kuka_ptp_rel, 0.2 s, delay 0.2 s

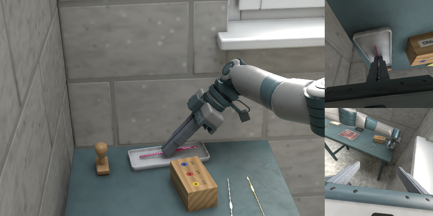R joints 56 44 -31 113 -86 80 -16, 604 -141 295, 23 75 -63, 96 -30 0, 128. L joints 74 6 -84 26 -145 73 -89, 899 326 26, 35 59 -73, -86 51 0, 3. Torso joints 674. Camera -1 1053 784, 69 -54 -48, -63 -78 -2

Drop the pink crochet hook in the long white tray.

L: PTP_REL {A1 0.01, A2 -0.20, A3 0.02, A4 -0.42, A5 0.02, A6 -0.18, A7 -0.12}
L: GRIP(0.3)
